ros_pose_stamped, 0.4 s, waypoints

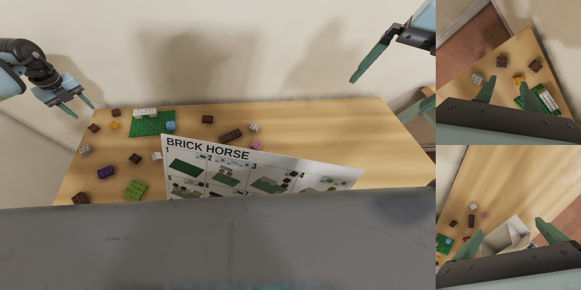R 400 -340 352, 0 0 -100, -65 -76 0, 110. L 604 479 116, 1 -1 -100, 70 -72 1, 51. Base. Head -3 60. Camera 182 -3 549, 50 -3 -87, -5 -100 0
right_pose: {position: {x: 0.4000, y: -0.3396, z: 0.3517}, orientation: {x: -0.939, y: 0.344, z: -0.002, w: 0.002}}
right_gripper: {position: 0.1100}
left_pose: {position: {x: 0.6040, y: 0.4790, z: 0.1156}, orientation: {x: 0.926, y: 0.376, z: 0.002, w: 0.005}}
left_gripper: {position: 0.0508}
base: {forward: 0.0000, left: 0.0000, turn_left: 0.000}
head: {pan: -0.052, tilt: 1.052}

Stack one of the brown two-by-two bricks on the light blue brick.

right_pose: {position: {x: 0.4000, y: -0.3396, z: 0.3516}, orientation: {x: -0.939, y: 0.344, z: -0.002, w: 0.001}}
left_pose: {position: {x: 0.5973, y: 0.5052, z: 0.0453}, orientation: {x: 0.900, y: 0.435, z: 0.001, w: 0.005}}
